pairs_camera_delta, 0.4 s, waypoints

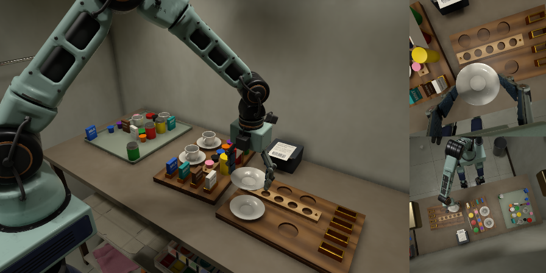R 131 119 808, 6 83 55, 79 30 -54, 107. Base. Camera 1424, -1 -87 -49

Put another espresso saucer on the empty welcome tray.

position x=+77 y=+48 z=-43 rotation rx=-0.4 ry=-0.5 rz=-0.8 grip=-1
